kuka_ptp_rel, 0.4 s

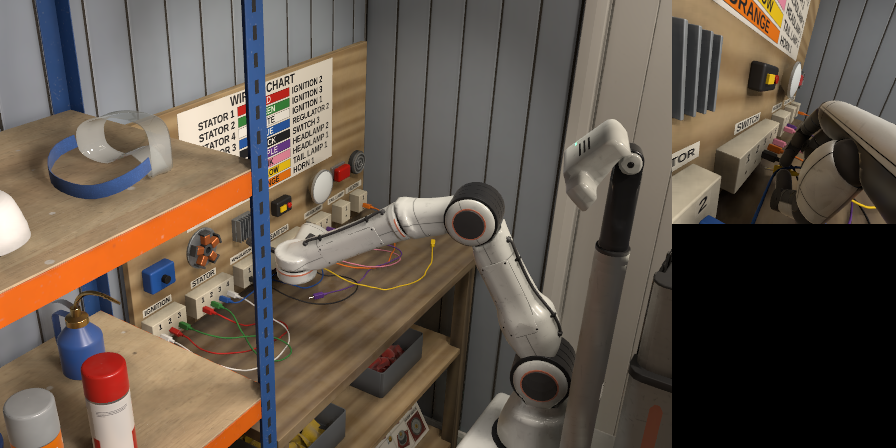R joints -13 22 100 -99 79 119, 733 -84 52, 47 -35 -81, 6 -90 42, 0, tips 23 53 155, 26 79 158, 9 64 89, -14 61 80, -31 59 73. Torso joints 277. Base. Camera -291 1284 1011, 50 -74 -45, -83 -56 1

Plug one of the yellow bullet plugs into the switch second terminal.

PTP_REL {A1 -1.07, A2 4.40, A3 -5.31, A4 -1.15, A5 7.73, A6 0.87}
